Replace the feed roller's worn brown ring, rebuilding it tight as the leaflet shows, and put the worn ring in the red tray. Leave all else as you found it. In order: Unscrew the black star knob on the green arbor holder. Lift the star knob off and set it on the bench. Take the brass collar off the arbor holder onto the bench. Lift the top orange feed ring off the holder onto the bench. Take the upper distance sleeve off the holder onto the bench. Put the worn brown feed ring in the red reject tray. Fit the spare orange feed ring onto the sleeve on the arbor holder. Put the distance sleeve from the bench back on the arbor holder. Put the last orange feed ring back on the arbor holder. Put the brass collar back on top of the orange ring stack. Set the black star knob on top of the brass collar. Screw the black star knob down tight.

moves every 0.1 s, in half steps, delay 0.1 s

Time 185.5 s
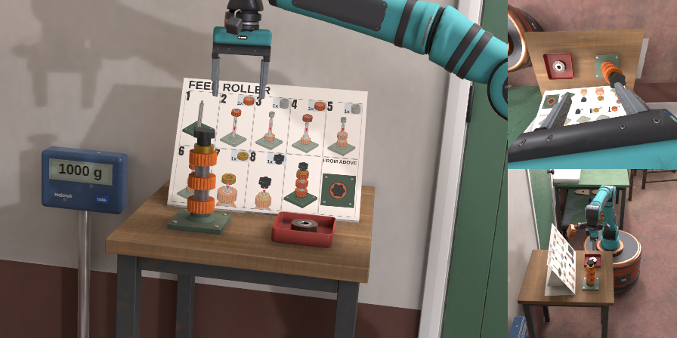C514 R495567646500600501400500495080

hold
hold
hold
hold
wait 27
done
